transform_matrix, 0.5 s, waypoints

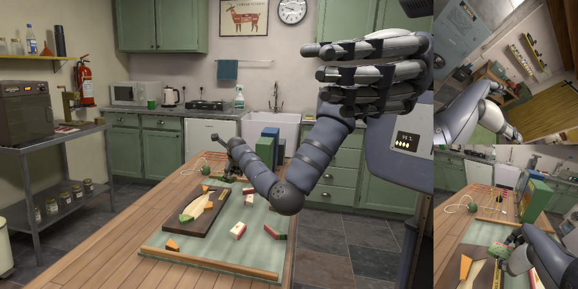R 178 -661 913, 17 -37 -91, -89 -46 2, 17, tips 15 25 124, 15 70 125, 6 45 63, -10 42 56, -22 41 51. L 572 79 1370, 77 -63 -1, -63 -77 12, 96, tips 15 12 123, 21 -106 124, 4 -106 125, -13 -107 122, -28 -104 102. Base. Camera 826 288 1358, -51 -82 -26, -85 53 1
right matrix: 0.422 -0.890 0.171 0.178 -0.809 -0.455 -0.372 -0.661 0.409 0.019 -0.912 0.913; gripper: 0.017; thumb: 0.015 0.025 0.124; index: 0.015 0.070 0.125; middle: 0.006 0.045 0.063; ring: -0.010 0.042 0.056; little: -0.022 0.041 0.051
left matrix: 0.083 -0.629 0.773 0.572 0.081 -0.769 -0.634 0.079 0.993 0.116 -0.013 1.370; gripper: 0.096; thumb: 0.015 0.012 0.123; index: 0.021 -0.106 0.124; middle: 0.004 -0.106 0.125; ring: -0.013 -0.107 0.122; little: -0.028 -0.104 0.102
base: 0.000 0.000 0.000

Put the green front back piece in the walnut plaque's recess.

right matrix: 0.807 -0.477 0.348 0.249 -0.429 -0.879 -0.211 -0.626 0.406 0.021 -0.914 0.913; gripper: 0.002; thumb: 0.016 0.036 0.122; index: 0.016 0.060 0.122; ring: -0.011 0.042 0.056; little: -0.021 0.041 0.051
left matrix: 0.083 -0.629 0.773 0.572 0.081 -0.768 -0.635 0.078 0.993 0.115 -0.013 1.370
